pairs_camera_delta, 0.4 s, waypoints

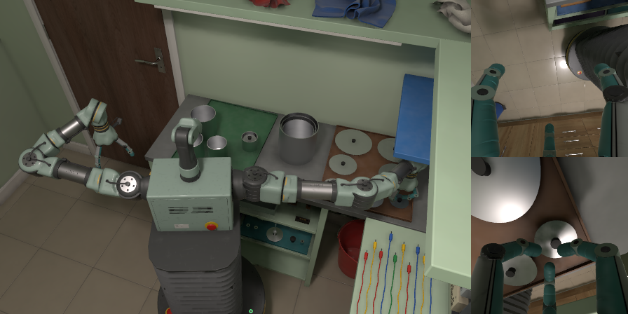R 667 164 1602, 2 68 74, 17 72 -67, 27, tips 0 -22 133, 19 11 132, -19 11 132. L -515 -12 1627, 3 68 74, 100 -2 -2, 142, tips 0 82 147, 71 -41 147, -71 -41 147. Base. Camera 1351, -3 -68 -74

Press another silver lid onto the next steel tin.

R: position x=+14 y=+0 z=-4 rotation rx=-0.1 ry=+0.4 rz=-0.4 grip=+1 thumb thumb_x=+0 thumb_y=+1 thumb_z=+0 index index_x=+0 index_y=+0 index_z=+0 middle middle_x=+0 middle_y=+0 middle_z=+0 | L: position x=+0 y=+0 z=+0 | base forward=+0 left=+0 turn_left=+0.0
